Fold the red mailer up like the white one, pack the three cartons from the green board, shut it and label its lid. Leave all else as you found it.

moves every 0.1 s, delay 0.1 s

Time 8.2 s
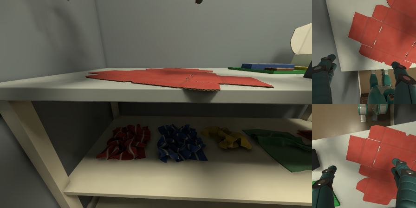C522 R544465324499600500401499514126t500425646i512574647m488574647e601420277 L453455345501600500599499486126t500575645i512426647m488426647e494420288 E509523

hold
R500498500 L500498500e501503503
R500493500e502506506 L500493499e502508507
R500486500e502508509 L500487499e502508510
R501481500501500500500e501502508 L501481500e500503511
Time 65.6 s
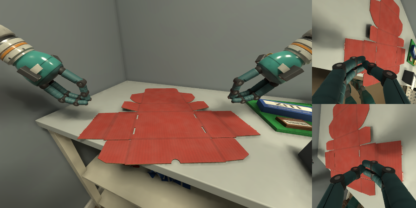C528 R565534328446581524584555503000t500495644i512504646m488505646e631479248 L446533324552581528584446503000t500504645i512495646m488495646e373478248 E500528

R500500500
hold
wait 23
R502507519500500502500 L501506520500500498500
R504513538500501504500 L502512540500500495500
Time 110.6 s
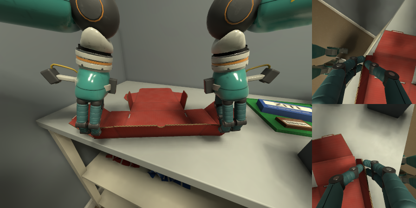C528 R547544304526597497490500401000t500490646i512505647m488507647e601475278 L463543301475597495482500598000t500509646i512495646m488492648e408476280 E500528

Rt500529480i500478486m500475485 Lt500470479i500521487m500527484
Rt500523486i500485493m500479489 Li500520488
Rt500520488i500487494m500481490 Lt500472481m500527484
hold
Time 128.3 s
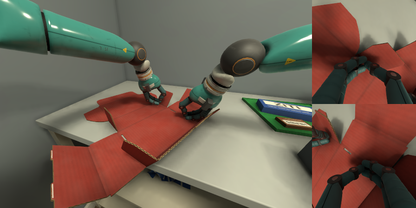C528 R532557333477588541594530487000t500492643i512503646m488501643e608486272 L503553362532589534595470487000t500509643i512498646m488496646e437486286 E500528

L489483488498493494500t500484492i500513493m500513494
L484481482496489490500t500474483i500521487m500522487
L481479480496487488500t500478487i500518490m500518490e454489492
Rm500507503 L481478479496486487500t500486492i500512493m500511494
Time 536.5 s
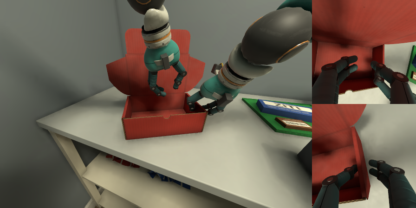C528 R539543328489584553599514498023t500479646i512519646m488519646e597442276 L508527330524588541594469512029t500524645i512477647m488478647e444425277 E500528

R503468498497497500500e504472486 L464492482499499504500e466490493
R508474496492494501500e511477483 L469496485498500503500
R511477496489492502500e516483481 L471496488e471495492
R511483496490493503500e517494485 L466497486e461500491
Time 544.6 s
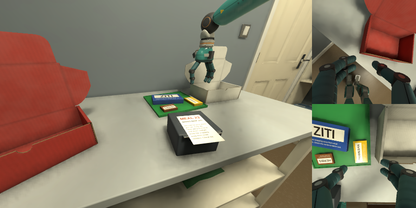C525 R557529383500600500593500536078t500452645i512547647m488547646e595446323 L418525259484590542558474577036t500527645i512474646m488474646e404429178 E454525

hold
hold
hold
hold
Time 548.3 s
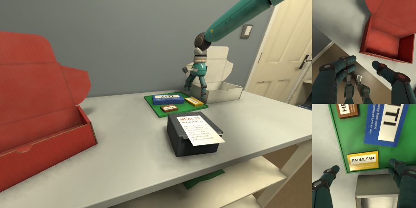C525 R553546384500600500471500596116t500432646i512566647m488566647e588452329 L418525259484590542558474577036t500527645i512474646m488474646e405429179 E454525

R500519500
R500515500
R500512500
R500507500
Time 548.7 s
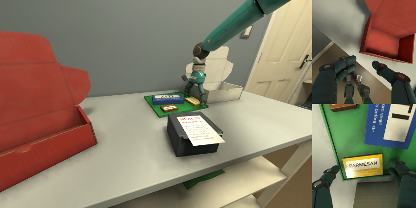C525 R553554384500600500471500596116t500432646i512566647m488566647e586455331 L418525259484590542558474577036t500527645i512474646m488474646e405429179 E454525

hold
hold
Rt500505500i500496500m500495500
hold
Rt500505500i500496500m500495500
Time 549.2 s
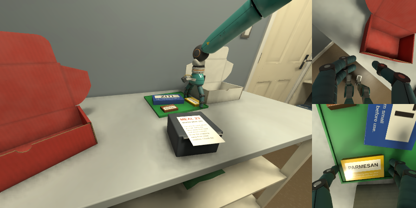C525 R553556384500600499471501596114t500433645i512564647m488564647e585456331 L418526259484590542558474577036t500527645i512474646m488474646e405429179 E454525

Rt500505501i500496500m500495500
Rt500505501i500496500m500495500
Ri500496500m500495500
Rt500506501i500496500m500495500
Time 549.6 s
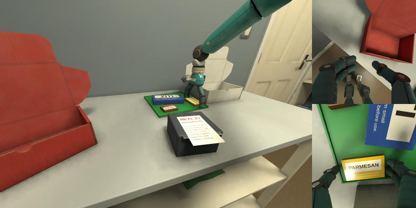C525 R553556384500600499471501596108t500434645i512560647m488559647e585456331 L418526259484590542558474577036t500527645i512474646m488474646e405429179 E454525

Rt500506500i500496500m500495500
Rt500506500i500496500m500495500
Rt500506500i500496500m500495500
Rt500501501i500496500m500495500
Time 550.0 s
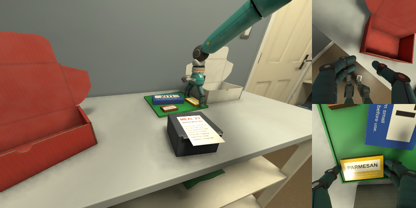C525 R553556384500600499471501596099t500437645i512555647m488552647e585456331 L418526259484590542558474577036t500527645i512474646m488474646e405429179 E454525

Rt500501501i500495500m500495500
Ri500495500m500495500
Ri500495500m500495500
Ri500495500m500499500
Ri500495500
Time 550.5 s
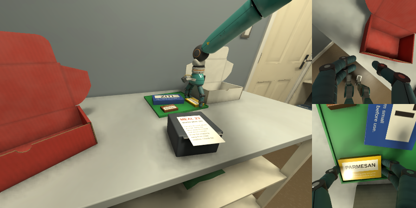C525 R553556384500600500471500596094t500436645i512548647m488547647e585456331 L418526259484590542558474577036t500527645i512474646m488474646e405429179 E454525

Ri500495500
Ri500495500
Rt500510501i500499500m500497500
Rt500514501i500496500m500495500
Rt500517501i500494500m500492500
Rt500515501i500492500
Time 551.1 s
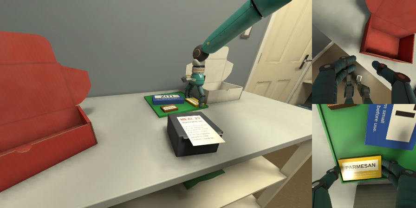C525 R553556384500600499471501596091t500439645i512546647m488548646e585456331 L418526259484590542558474577036t500527645i512474646m488474646e405429179 E454525

hold
hold
Rm500492500
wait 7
R500497501
R500492501
R499482501
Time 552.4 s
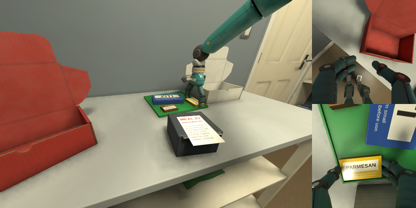C525 R553555384500600500471500596090t500440645i512546647m488547647e586455331 L418526259484590542558474577036t500527645i512474646m488474646e405429179 E454525

R497474501
R488475503500502500500
R478480507500504500500e486493504
R467489510500506500500
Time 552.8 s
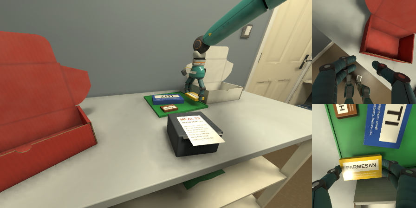C525 R549546385500600500473500596089t500440645i512546647m488547647e585452330 L418525259484589542558474577036t500527645i512474646m488474646e405429179 E454525

R459496512500507500500
R456501513500508500500
R459502512500507500500
R471508508500505500500
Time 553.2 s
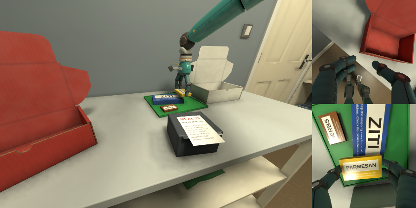C525 R532544390500600500484500599089t500440645i512546647m488547647e570455335 L418525259484590542558474577036t500527645i512474646m488474646e405429179 E454525

R484513505500503500500
R494514502
R498510501
R500505500
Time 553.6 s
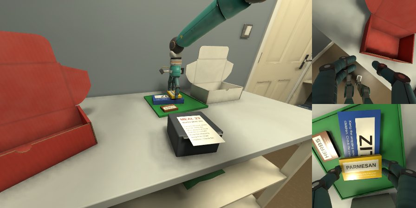C525 R525549392500600500487500599089t500440645i512546647m488547647e564459336 L418525259484590542558474577036t500527645i512474646m488474646e405429179 E454525

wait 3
Rt500506501i500496500m500496500
Rt500501500i500500501m500500501
R500500500t500498500i500502500m500502500
Rt500497500i500503500m500503500
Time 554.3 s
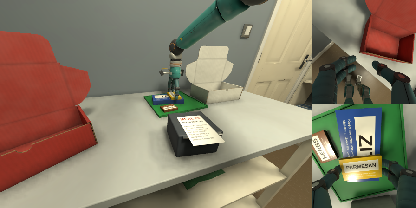C525 R525549392500600500487500599093t500438645i512548647m488549647e564459336 L418525259484590542558474577036t500527645i512474646m488474646e405429179 E454525

Rt500496500i500503500m500503500
Rt500495500i500510500m500509500
Rt500497500i500512500m500510500
Rt500501501
Rt500503501
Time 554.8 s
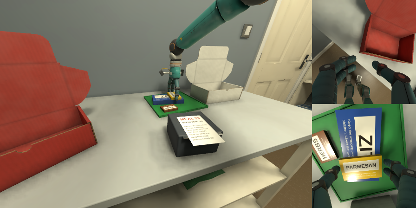C525 R525549392500600500487500599105t500434645i512556647m488557647e564459336 L418526259484590542558474577036t500527645i512474646m488474646e405429179 E454525

Rt500503501
Rt500502500
hold
Rt500501500m500501500
hold
R500497500
R500492500
R500490500
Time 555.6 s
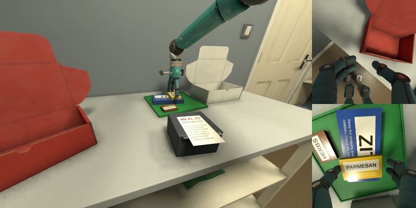C525 R525548392500600500487500599106t500438646i512561647m488561647e565458336 L418526259484590542558474577036t500527645i512474646m488474646e405429179 E454525

hold
hold
hold
hold
hold
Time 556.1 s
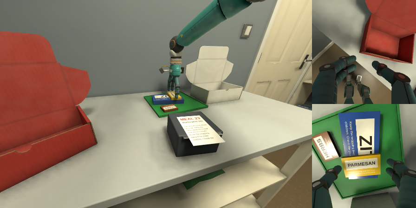C525 R525546392500600500487500599106t500438646i512561647m488561647e565458336 L418525259484590542558474577036t500527645i512474646m488474646e405429179 E454525

R500499501
hold
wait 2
R499492496500505500500t500505500i500496500m500496500
R498484493500510500500
